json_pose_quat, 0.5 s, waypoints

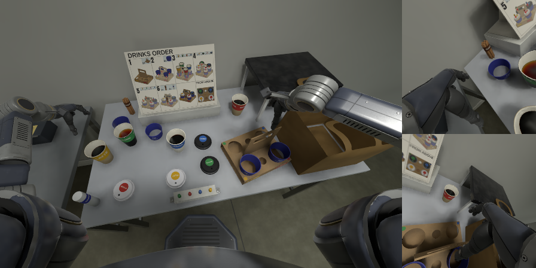R 503 -280 261, 0 0 -100, 98 -21 0, 96, tips 15 -12 123, 23 106 124, 6 106 126, -10 40 66, -21 39 59. L 551 559 153, 0 0 -100, -100 1 0, 96, tips 15 12 123, 23 -106 124, 6 -106 125, -10 -40 66, -21 -39 60. Base. Head 0 56. Camera 106 0 720, 56 0 -83, 0 -100 0
{"right": {"position": [0.503, -0.280, 0.261], "rotation": [0.002, 0.777, 0.629, -0.001], "gripper": 0.096, "thumb": [0.015, -0.012, 0.123], "index": [0.023, 0.106, 0.124], "middle": [0.006, 0.106, 0.126], "ring": [-0.010, 0.040, 0.066], "little": [-0.021, 0.039, 0.059]}, "left": {"position": [0.551, 0.559, 0.153], "rotation": [0.001, -0.703, 0.711, 0.001], "gripper": 0.096, "thumb": [0.015, 0.012, 0.123], "index": [0.023, -0.106, 0.124], "middle": [0.006, -0.106, 0.125], "ring": [-0.010, -0.040, 0.066], "little": [-0.021, -0.039, 0.060]}, "base": [0.000, 0.000, 0.000], "head": [0.000, 0.977]}

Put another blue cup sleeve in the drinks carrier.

{"right": {"position": [0.503, -0.282, 0.260], "thumb": [0.015, -0.013, 0.123], "middle": [0.006, 0.106, 0.125]}, "left": {"position": [0.550, 0.558, 0.154], "ring": [-0.010, -0.040, 0.067]}, "base": [0.043, -0.071, -0.076]}
